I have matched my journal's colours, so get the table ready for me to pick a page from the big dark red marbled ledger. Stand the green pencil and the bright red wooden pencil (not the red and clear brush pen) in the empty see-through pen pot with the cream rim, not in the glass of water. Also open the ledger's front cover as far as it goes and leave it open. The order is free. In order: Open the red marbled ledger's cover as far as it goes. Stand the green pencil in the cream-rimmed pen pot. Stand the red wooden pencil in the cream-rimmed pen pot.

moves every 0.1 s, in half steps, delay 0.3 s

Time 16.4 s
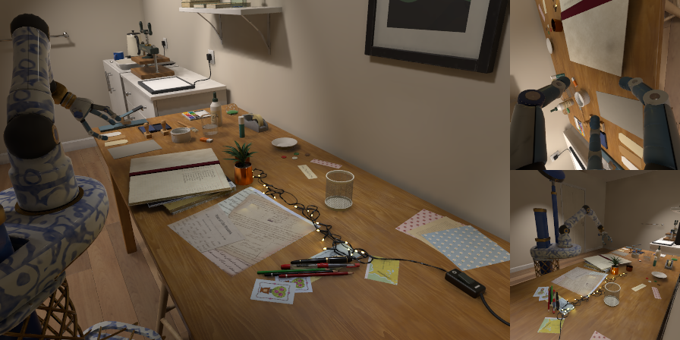C525 R358609598572567521431564532097t500443651i548528650m452528650e347519528

hold
R522494486500504504500t500502500i499500500m501499500
R547486470502510506500t500514500i494497500m506496500
R575480450504516510500t500513500i490494500m511494500
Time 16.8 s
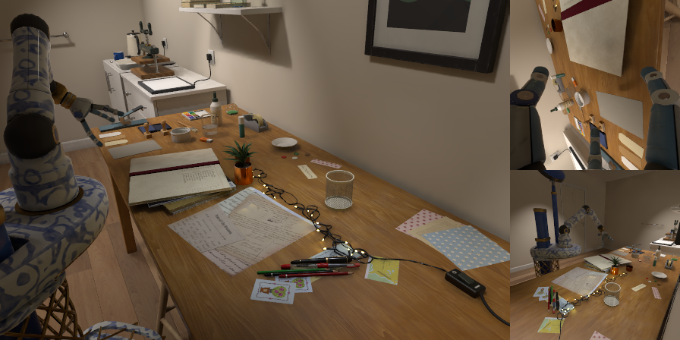C525 R358609598572567521431564532142t500418647i570541647m429541647e347519528

R589476438506520513500t500510500i491494500m510494500
R600472434505522516500t500506500i491495500m510495500
R602472433504522514500t500505500i491495500m510494500
R602472433504522514500t500504500i491495500m510494500
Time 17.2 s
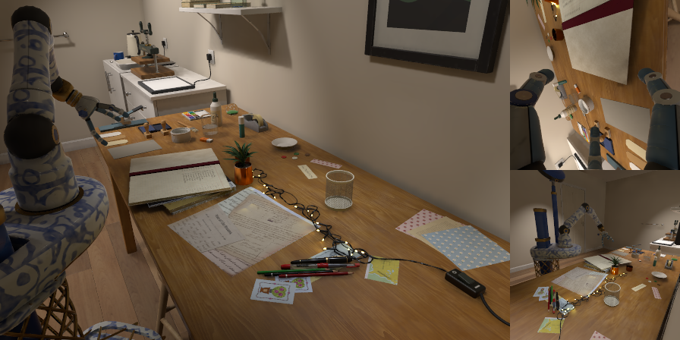C525 R368607592570569517430561538131t500429647i565538647m435537647e352513524

R601472431504524514500t500505500i491495500m510494500
R601472431504524514500t500506500i491495500m510494500
R599474432504522514500t500508500i491495500m510494500
R601476431504522514500t500508500i490494500m510494498
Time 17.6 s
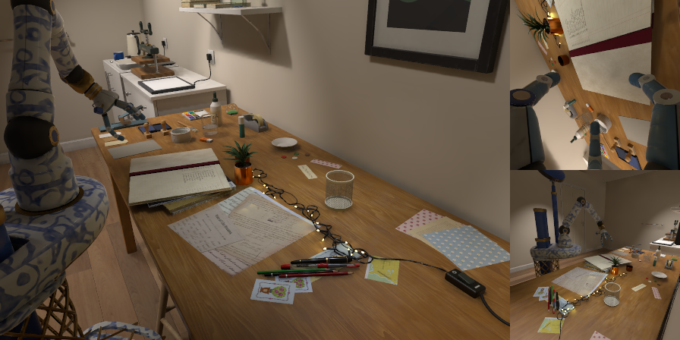C525 R389601577564576510431551551108t500436647i554531647m448530647e363501510

R598478428506522513500t500508499i490494496m510494493
R596480424506522513500t500508499i490494492m511494489
R594484421504522514500t500508500i490494489m511494488
R593488419504522514500t500510496i490494489m510495492
